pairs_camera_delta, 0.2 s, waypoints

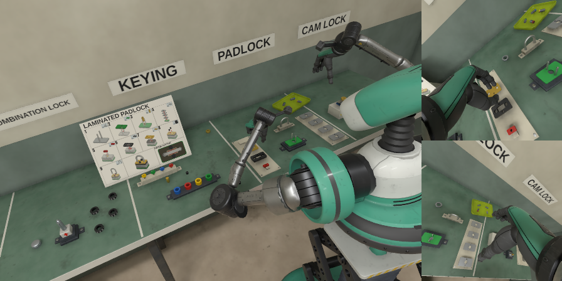R 471 -273 1103, 13 77 62, -22 -59 78, 96, tips 15 -12 123, 21 106 124, 4 106 125, -13 107 122, -28 104 102. L 222 -12 1157, 21 73 65, 28 59 -76, 21, tips 16 -30 123, 23 -66 125, 6 -66 124, -10 -41 65, -22 -39 58. Camera 1701, -13 -77 -62

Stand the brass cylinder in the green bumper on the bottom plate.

R: position x=+0 y=+0 z=+0 | L: position x=-54 y=+16 z=-7 rotation rx=+0.4 ry=+2.6 rz=+3.1 grip=-2 thumb thumb_x=+0 thumb_y=+1 thumb_z=+0 index index_x=+1 index_y=+1 index_z=+0 ring ring_x=+0 ring_y=+0 ring_z=+1 little little_x=+0 little_y=+0 little_z=+1
